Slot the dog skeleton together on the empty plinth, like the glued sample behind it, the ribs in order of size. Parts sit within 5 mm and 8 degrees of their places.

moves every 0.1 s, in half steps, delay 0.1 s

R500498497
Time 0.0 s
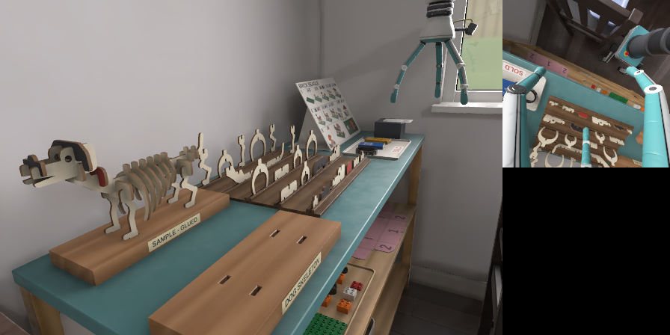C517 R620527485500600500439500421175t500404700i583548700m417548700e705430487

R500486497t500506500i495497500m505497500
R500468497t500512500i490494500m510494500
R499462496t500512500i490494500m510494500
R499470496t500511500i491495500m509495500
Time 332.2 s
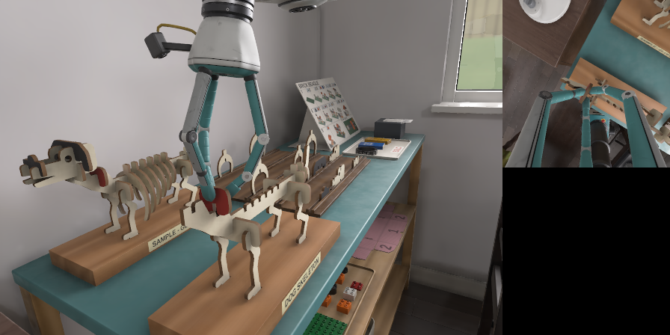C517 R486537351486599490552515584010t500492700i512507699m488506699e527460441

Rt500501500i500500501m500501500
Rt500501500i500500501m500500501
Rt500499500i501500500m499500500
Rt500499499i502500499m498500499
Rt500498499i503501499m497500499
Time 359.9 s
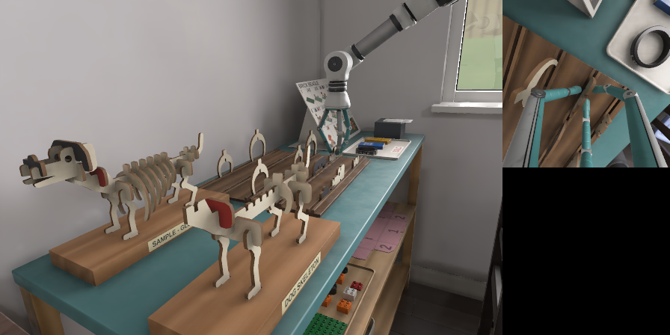C517 R569574536500600500586500448022t500482699i515509700m485509700e637451506

R499496496
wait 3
Rt500514499i494497500m506497500
hold
hold
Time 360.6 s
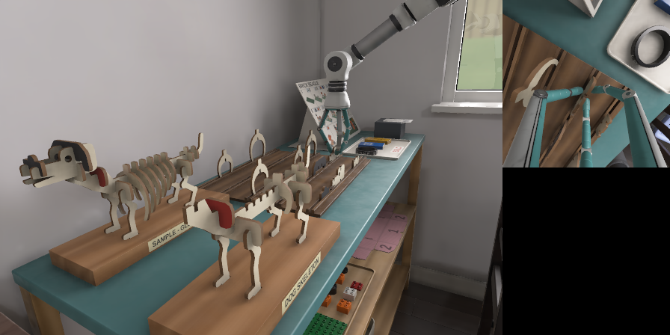C517 R569574536500600500586500448012t500490699i512507700m488507700e637451506

Rt500507499i497496499m502498500
Rt500510498i496493498m503496499
Rt500513497i495491497m504494499
Rt500514496i493489496m505493498
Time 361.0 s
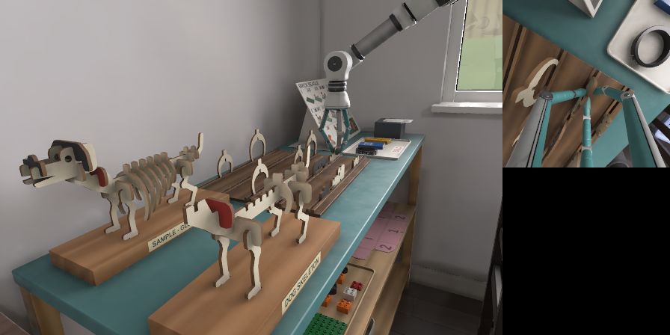C517 R569574536500600500586500448009t500494700i511508700m489507700e637451506

Rt500516494i492486494m506491497
Rt500517492i492484493m507490496
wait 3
R502478493500502500500
R504462489500508500500
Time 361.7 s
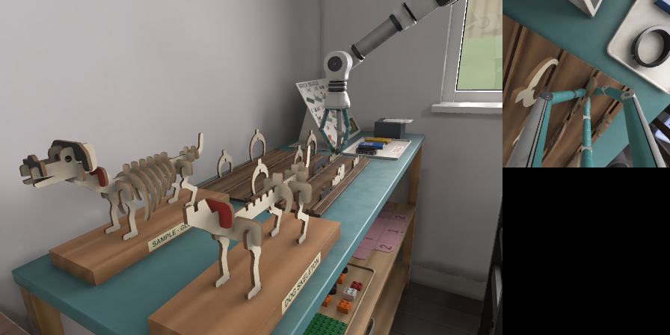C517 R569574536500600500585500448007t500494699i510508699m490507700e637451506

R506458481500520500500
R508466474500534500500e519496496
R508476471500542500500t500502499i499498501m500497500e515498496
R507482470499546498500t500504498i498497501m500495499e515500496
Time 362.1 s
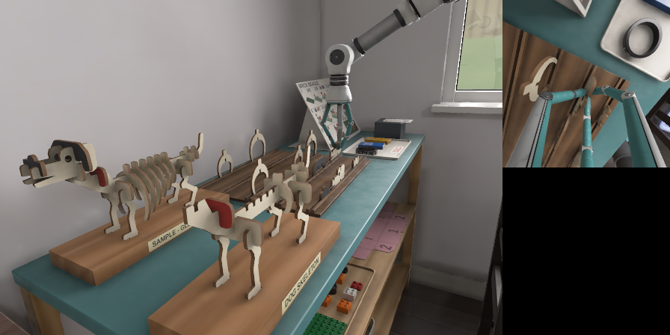C517 R569569534500600500579500438007t500494699i510507699m491508700e641449505

R509484468499548498500t500506497i497495501m500494498
R509486468499550498500t500510497i496493500m501492498
R509486468500550500500t500513496i496491498
R509488468500550500500t500516495i496490496m503492498
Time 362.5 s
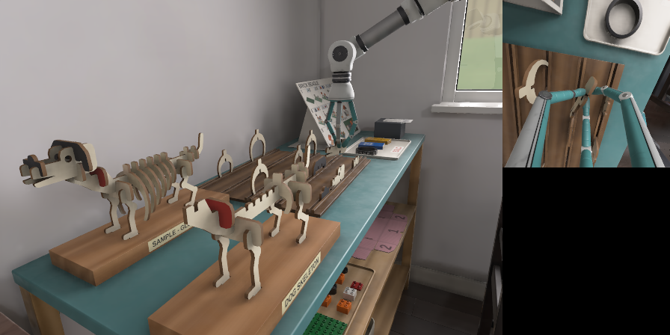C517 R571567529500600500560499420008t500493700i510507702m489506699e644448504

R509488468500550500500
R509490468500550500500
R509490468500548500500t500503499i500497499m501499500
R507490467500548500500t500505498i499496498m502498500
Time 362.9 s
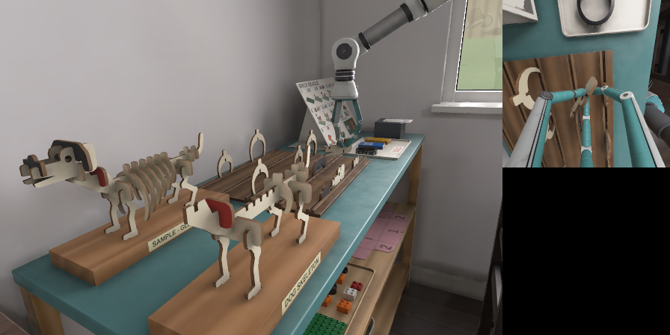C517 R572565525500600500536500407008t500494700i510507701m490506700e646446504

R507490467500548500500t500508497i499494497m503497500e512498496
R507490470500550500500t500510495i498492496m503494499e512500496
R507490470498550501500t500513494i497490496m504492498
R509490468498550501500t500514494i496488497m503490498
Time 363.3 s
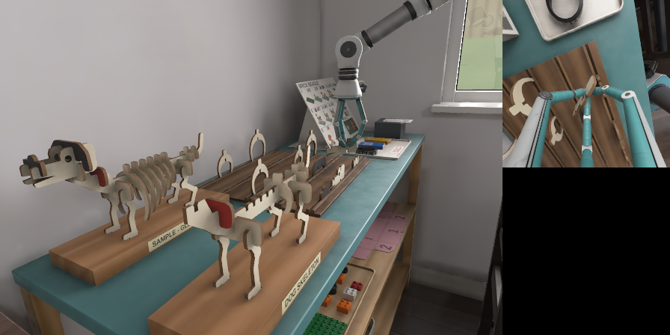C517 R573564520500600500510500400008t500494699i511507699m491508700e648445503

R509492468499550498500
R509492468499550498500
R509494468500548500500
R509494468500548500500e512500496
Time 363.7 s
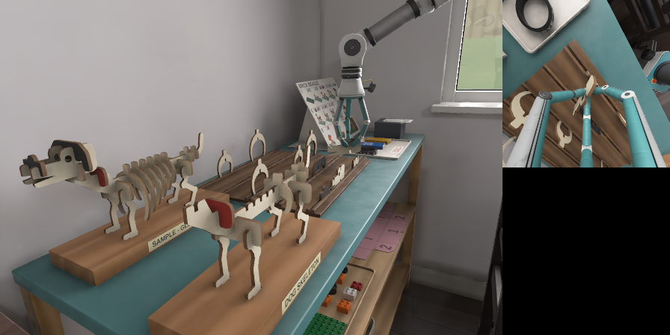C517 R574563515500600499482499402007t500494699i510507699m491507700e650444502

R509496468500548500500
R507498470500548500500
R505506471500540500500
R506514475500530500500
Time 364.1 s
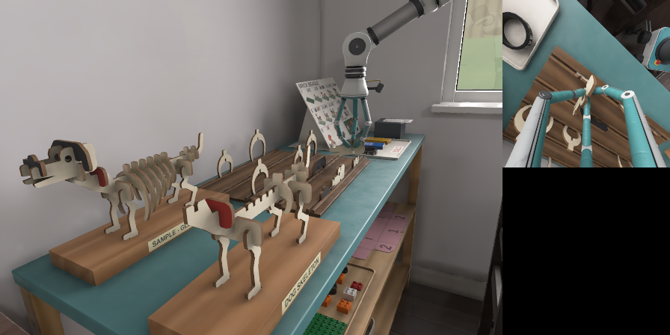C517 R576563511500600499457499410007t500494699i510507699m491507700e652443501

R506514481
hold
hold
hold
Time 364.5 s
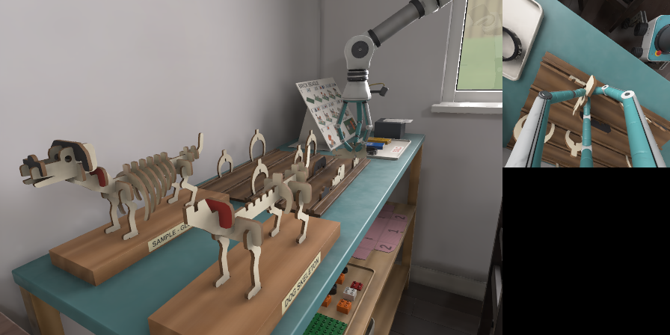C517 R577565508500600499449499414007t500494699i510507699m491507700e651443501

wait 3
R499498498
hold
hold
R499498498
hold
hold
R503496500499506506500
R504496502498510511500
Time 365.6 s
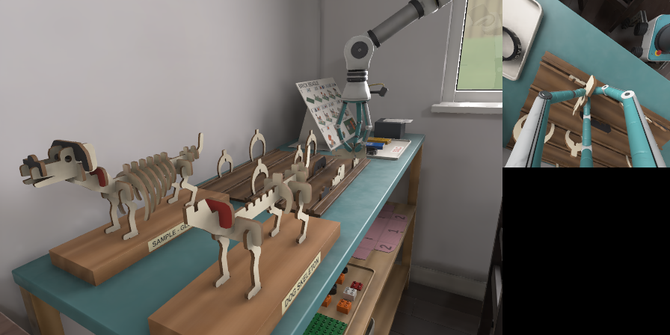C517 R576566509500600499449499414007t500494699i510507699m491507700e651443502

R506498505498512517500
R506498505499512518500
hold
R503496500499506508500
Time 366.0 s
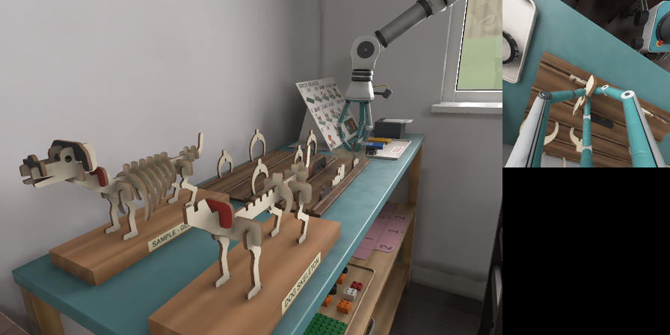C517 R576566510491600498444494418007t500494699i510507699m491507700e655442500

hold
R500498497
hold
hold
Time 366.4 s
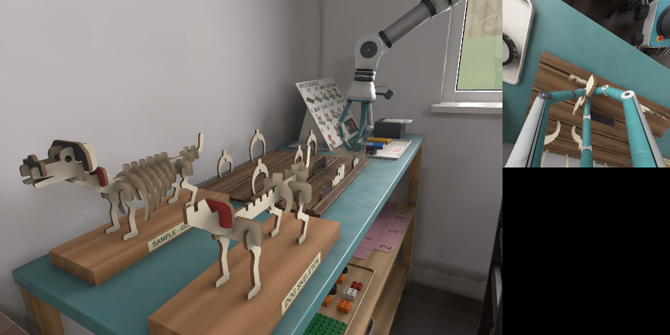C517 R577566510489599498442492419007t500494699i510507699m491507700e658442499

R499500496503500500500
R499502496
R499504496503498500500
R499506496
R499508496
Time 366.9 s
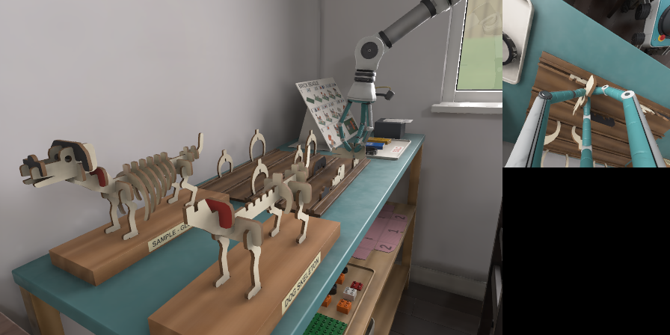C517 R576566510489599499442493419007t500494699i510507699m491507700e657442499

R500510497
R500510497
R500510497
R502514496
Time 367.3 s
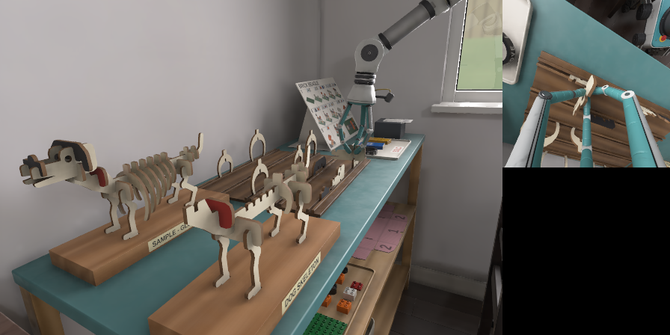C517 R576568510488599499443493418007t500494699i510507699m491507700e656442499

R500516497
R500518497
R500518497
R500518497e494514505
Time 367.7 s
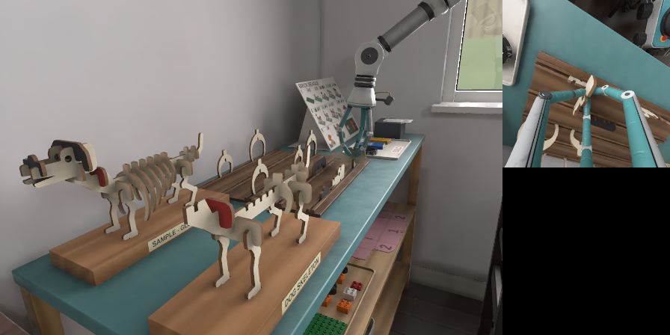C517 R576570510489599499443493418007t500494699i510507699m490507700e655443500

R502516499t500504500i498498501m500497498
R500512497t500506500i497497502m500495498
Rt500508500i497495502m500494497
R500504497t500509499i496492500m501491497
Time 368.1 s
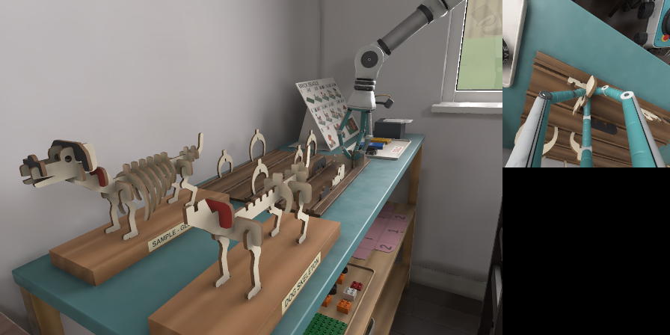C517 R576572510488599499443493418008t500494699i510508701m490508700e655444500

Rt500511498i496489497m502489497
R499504496t500512496i498488495m503487498
hold
hold
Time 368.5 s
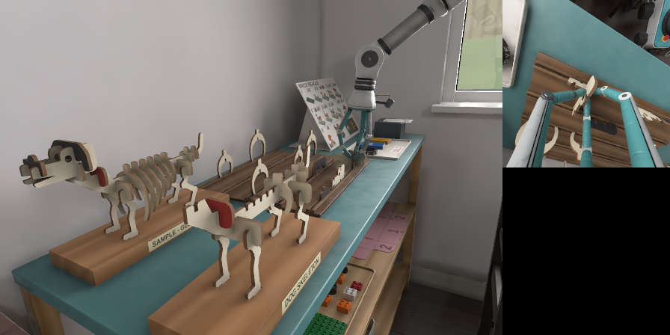C517 R577572510489599500443493418007t500495700i510508702m490508699e655444500

hold
R500504497t500501499i500498499m501499500
Ri500499500m500499500
R499504496t500499500i501500500m499500500
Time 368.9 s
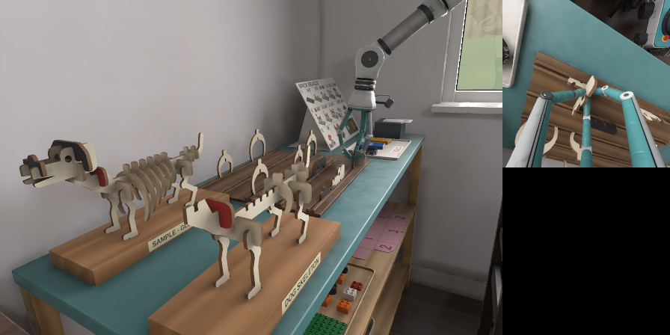C517 R577572510488599500443493418008t500494700i510508700m490508700e655444500

R498498494i501500500m498500500
R498480494t500498501i502500500m498500500
R497456492t500497501i503501500m497501500
R493428488500492500500t500493500i505502500m495502500
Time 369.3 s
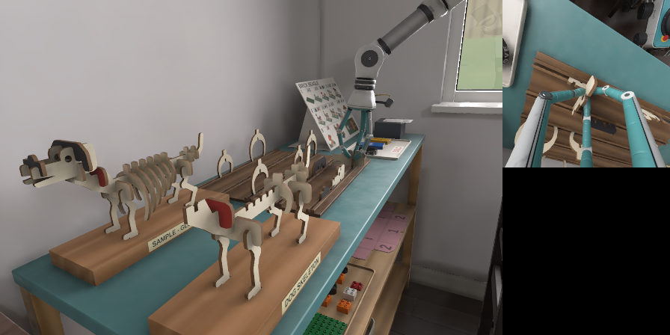C517 R576571509489599499443493418012t500492700i512509701m488509700e655444500

R490412480502482499500t500489499i506502499m493503499e531484484
R487420472502470499500t500493499i503500499m495502499
R481436469503460498500i500498500m499500500
R480458467503454498500i499498500m502498500
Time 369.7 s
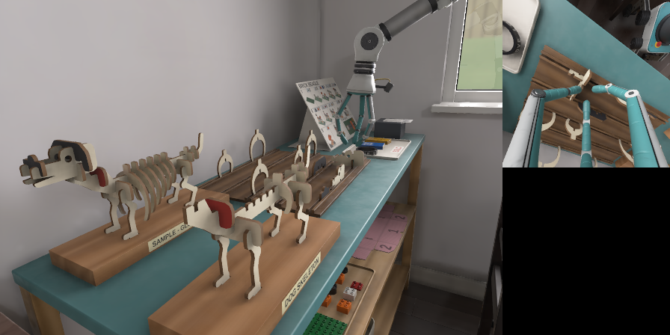C517 R575559507489599499452494413027t500482699i517510700m482512699e659441498

R479472466502450496500i499499500m503497500
R481484464502450496500m502498500
R481490464503450498500
R481496464503450498500e481512512
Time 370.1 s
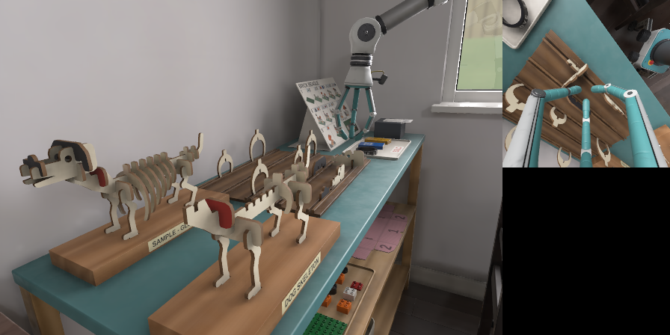C517 R572555501491600498477496403023t500482699i516509700m484509699e658440498

R479498466503450498500
R479502466503450498500
R478504464503450498500
R481506464503450498500
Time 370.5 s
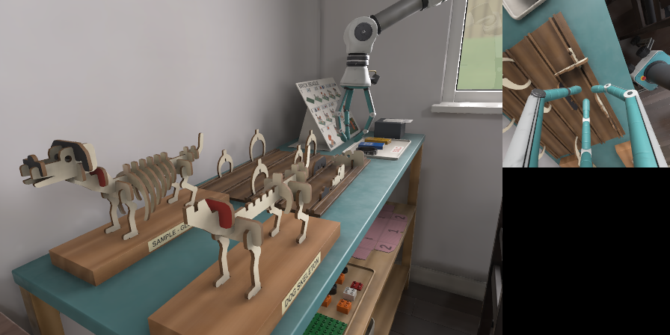C517 R569555496493600497504497400023t500482699i516509700m484509699e654442500

R481508464503450498500
R481510464503450498500
R479510463503450498500
R481510464503450498500
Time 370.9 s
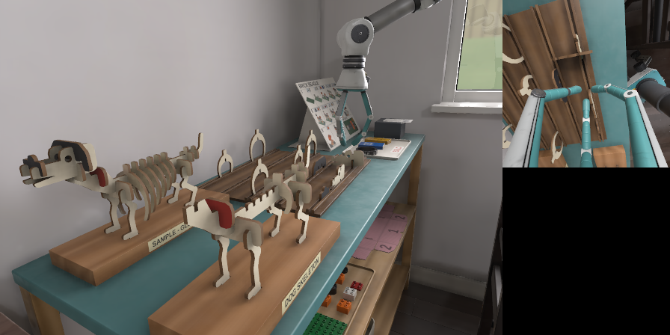C517 R566556491495600497531499405023t500482699i516509700m484509699e649443502

R481510464503450498500e461518512
R481512464502450496500e467520513
R479512466503450498500
R481512464503450498500
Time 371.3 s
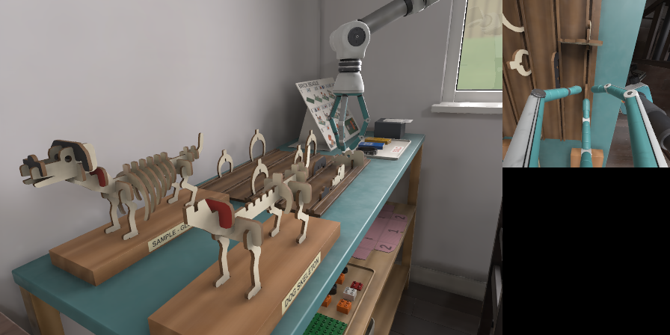C517 R563558486497600498556500417023t500482699i516509700m484509699e643445504

R481514464503450498500
R482516463503450498500
R481518464503452498500
R482522466502462499500
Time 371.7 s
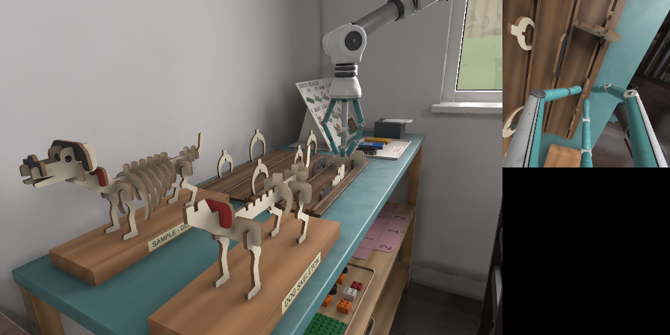C517 R560561480499600499576500435023t500482699i516509700m484509699e637448506

R485526471502472499500
R492522479
hold
hold
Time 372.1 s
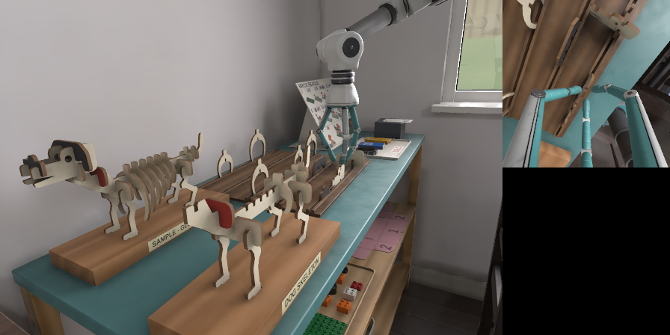C517 R558565476500600500585500448023t500482699i516509700m484509699e630450507

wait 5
R503496498
hold
hold
R506500498
R509506498500498500500
R509512498
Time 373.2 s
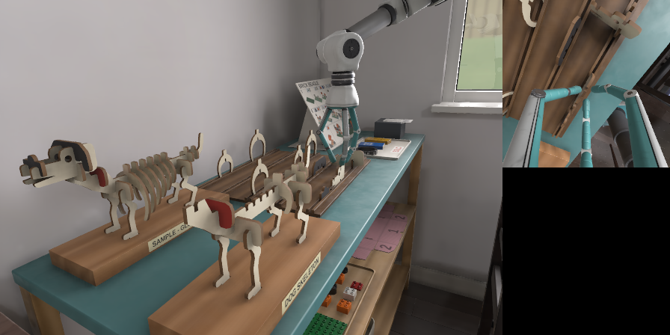C517 R558565476500600500585500448023t500482699i516509700m484509699e630450507

R506518498
R503528498
R500538497
R499538498
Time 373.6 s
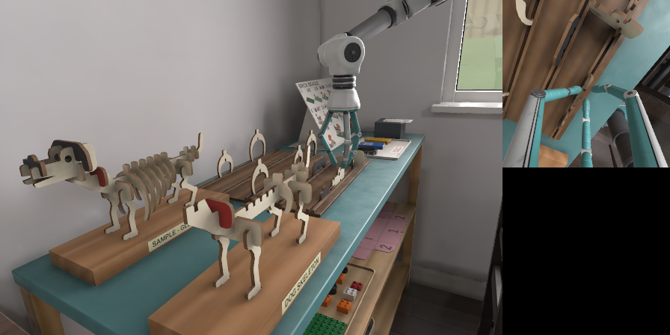C517 R559568476500600500586500449023t500482699i516509700m484509699e629451507

R498530501
R498518501
hold
hold
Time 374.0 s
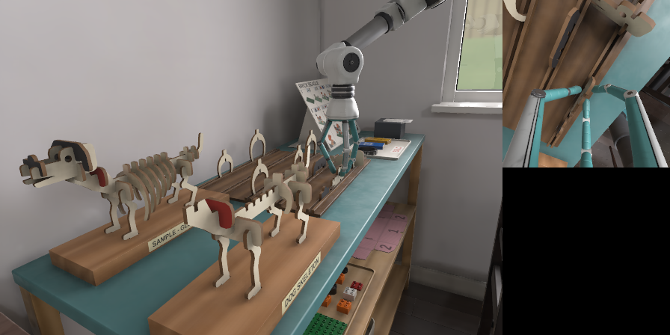C517 R558574477500600500586500449023t500482699i516509700m484509699e626452508

hold
hold
Rt500514499i494496500m506497500
hold
Ri495497500
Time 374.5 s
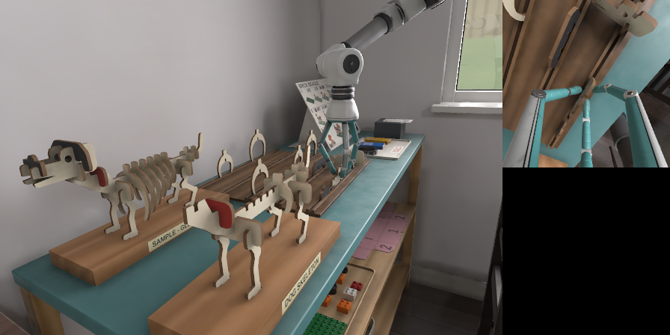C517 R558574477500600500586500449019t500486699i514508700m486508700e626452508

Rt500507499i495497499m503498500
Rt500510498i493494498m505495499
Rt500513496i492491496m506494498
Rt500515495i493489496m508492497
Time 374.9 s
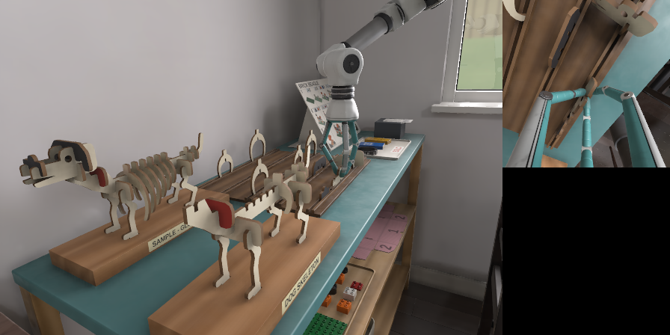C517 R558574477500600500586500449009t500494700i509508700m489508700e626452508

Rt500517494i493487495m509490496
Rt500518492i494485494m510488495
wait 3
R504474499
R507454502502502499500
R511442514502516499500
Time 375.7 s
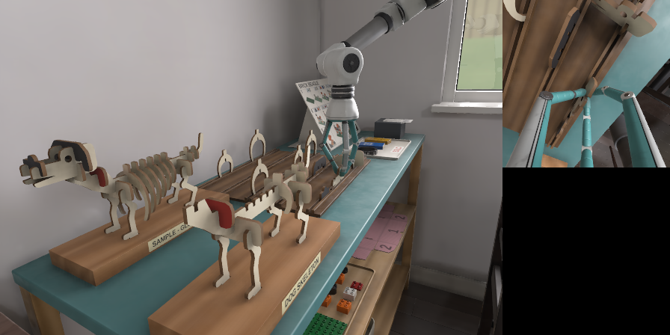C517 R558573477500600500586500449007t500494699i509507699m490507700e626452508

R519444526502530499500
R521454534502544499500
R525466539500550497500e544486492
R525474539500552497500
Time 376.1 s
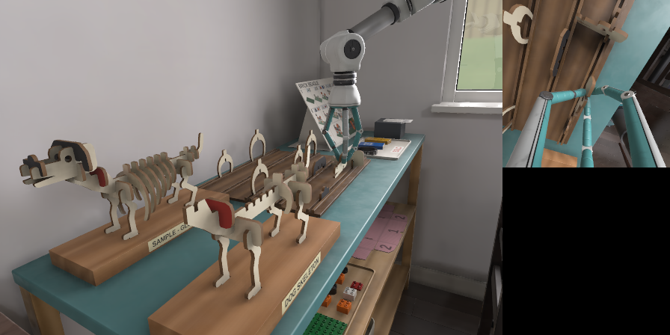C517 R561565481501600500576500436007t500494699i510506699m491508700e633449507

R525480539500552497500
R525482539500552497500
R526486538500552497500
R526486541500552497500
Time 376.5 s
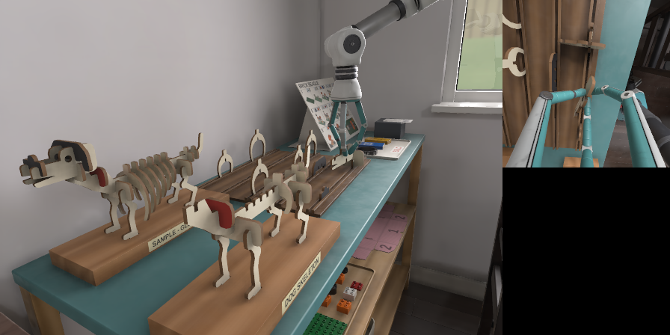C517 R564562488502600500555498416007t500494699i510506699m491508700e638447506

R526486541500552497500
R525486539500552497500
R525486539500552497500e531496491
R525486539500552497500
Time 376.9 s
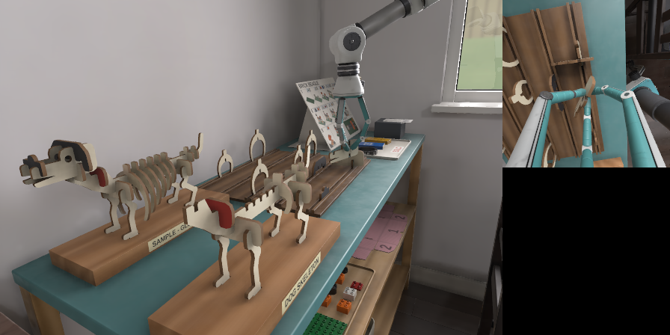C517 R568560495504600499529498404007t500494699i510506699m491508700e643445504

R526486541502552499500
R526486541500552497500
R525486539500552497500
R525486539502552496500
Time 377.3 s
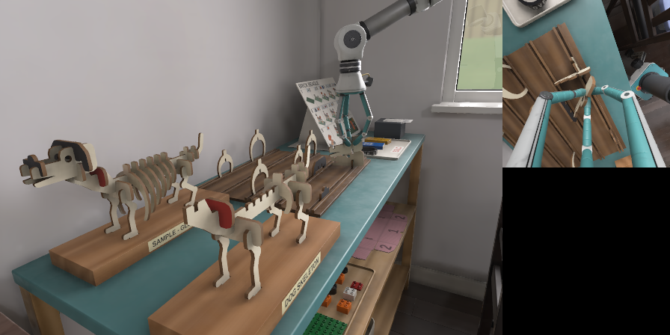C517 R572558501505600498501498400007t500494699i510506699m491508700e647444503

R525488539502552496500
R525492539503552498500
R525498539502552499500
R526512541502550499500e506504498
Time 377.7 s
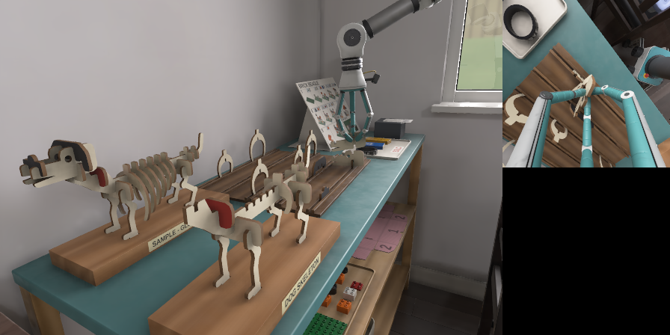C517 R576557508506600497472499404007t500494699i510506699m491508700e650442502

R525526539500546497500e501512502
R519540531500534497500
R512548519
R506538508
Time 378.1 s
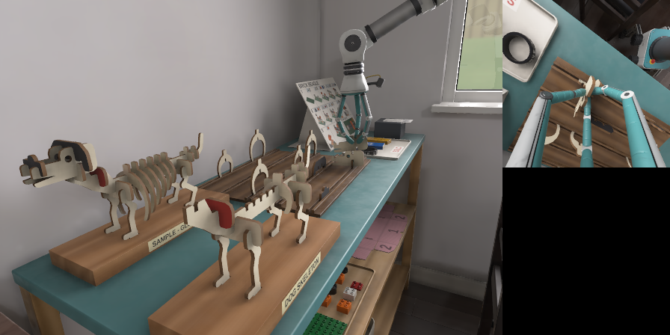C517 R579561514506600496450499413007t500494699i510506699m491508700e651443502

hold
R502506499501500502500
hold
hold
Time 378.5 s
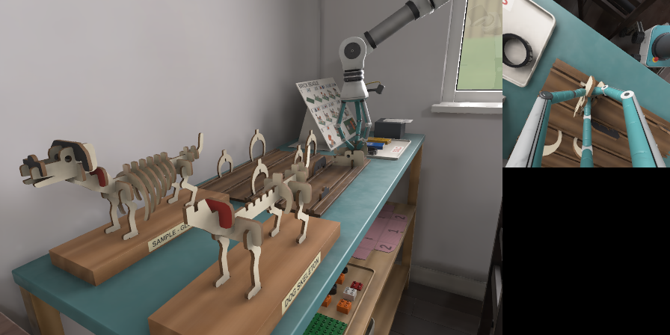C517 R580566515506600496449500414007t500494699i510506699m491508700e649444502

hold
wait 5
R500498500498508504500
R501498502498516507500
R504498505497522510500
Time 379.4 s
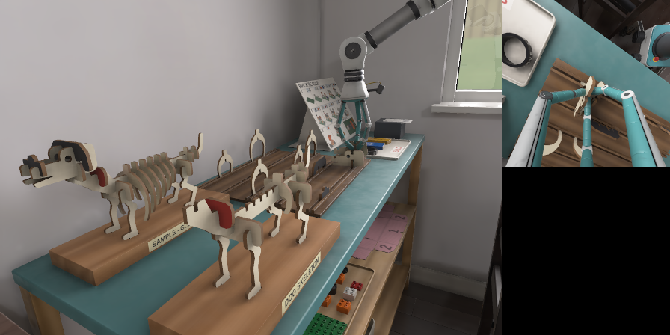C517 R579566515505600496448499414007t500494699i510506699m491508700e649444502

R504498505496522511500
R502498503497516510500
hold
hold
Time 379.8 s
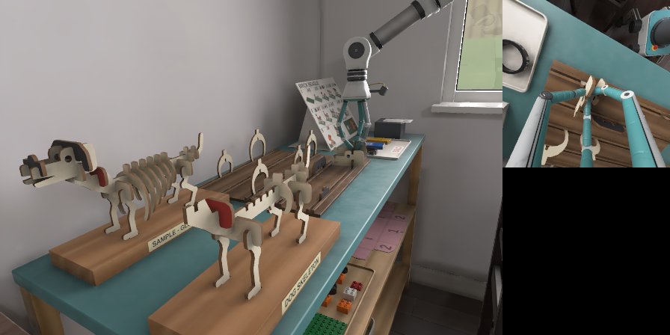C517 R579566516500600494439495421007t500494699i510506699m491508700e652443501

hold
hold
R503498498502500503500
R506500495505500506500
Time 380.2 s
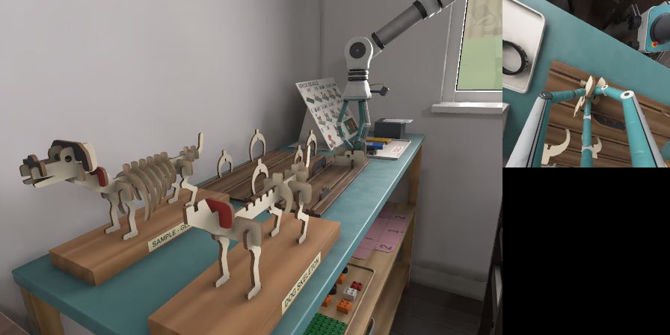C517 R579566516498600493438494422007t500494699i510506699m491508700e653443501

R506502495
R504504495
R502506496
R500508497
